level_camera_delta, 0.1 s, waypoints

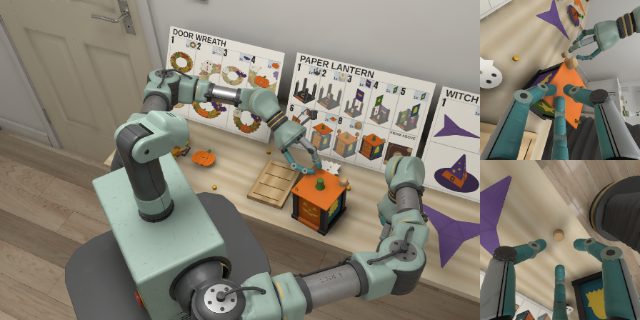R 302 1237 829, -1 100 0, -99 -1 11, 50, tips 0 -33 146, 29 17 147, -29 16 147. L 114 1170 1013, 60 52 -61, 36 -85 -37, 13, tips 0 15 147, 13 -7 147, -12 -7 147. Base. Camera 1312, -6 74 67, 100 8 0

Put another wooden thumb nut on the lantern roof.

R504531496500485500500t500500500i499499500m500500500 L499506500501499501510t500500500i504492502m496491502 B500500500
